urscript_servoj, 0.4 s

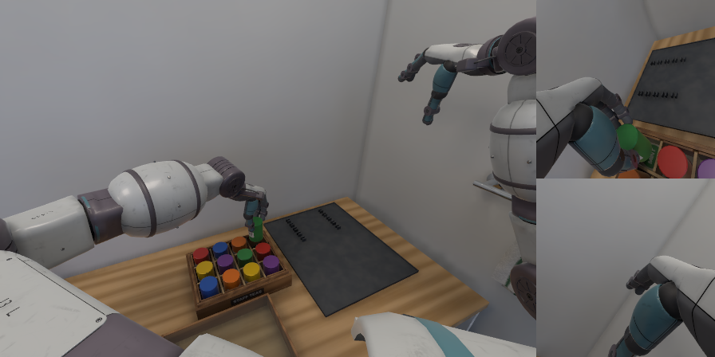R joints 90 -4 -22 109 15 -94 14, 788 99 539, 52 24 -82, 74 35 57, 119, tips 21 -14 152, 30 130 154, 6 130 155. L joints 97 86 -76 110 70 -48 27, 670 511 149, 0 0 -100, -100 8 0, 42, tips 22 -26 153, 34 -88 155, 9 -89 154. Torso joints 408. Base. Camera 62 257 663, 83 28 -48, 30 -95 -3
servoj([1.5775, -0.0765, -0.3776, 1.9068, 0.2539, -1.6345, 0.2419]) # right
rq_move(0) # right
set_thumb([0.021, -0.014, 0.152]) # right
set_index([0.030, 0.130, 0.154]) # right
set_middle([0.006, 0.130, 0.155]) # right
servoj([1.6866, 1.5066, -1.3241, 1.9252, 1.2160, -0.8375, 0.4651]) # left
rq_move(165) # left
set_thumb([0.022, -0.026, 0.153]) # left
set_index([0.034, -0.088, 0.155]) # left
set_middle([0.009, -0.089, 0.154]) # left
set_torso([0.408])
set_base([0.000, 0.000, 0.0000])

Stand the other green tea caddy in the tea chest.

servoj([1.6076, 1.4860, -1.3560, 1.9030, 1.1257, -0.7408, 0.5285]) # left
rq_move(162) # left
set_thumb([0.022, -0.025, 0.153]) # left
set_index([0.034, -0.089, 0.155]) # left
set_middle([0.009, -0.090, 0.154]) # left
set_base([0.000, 0.000, -0.0002])
